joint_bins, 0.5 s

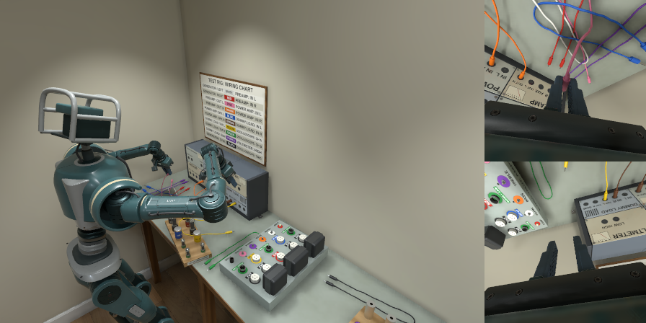R joints 94 49 -81 110 71 -86 60, 529 -200 1114, 49 0 -87, 0 100 0, 28. L joints 37 59 -37 115 48 -94 65, 469 341 967, 35 17 -92, -44 90 0, 11. Torso joints 445. Base. Camera -146 -1116 1779, 56 70 -44, 77 -64 -2

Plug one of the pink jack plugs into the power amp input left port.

128 128 128 128 128 128 128 64 153 87 103 108 120 131 89 0 127 128 128 128
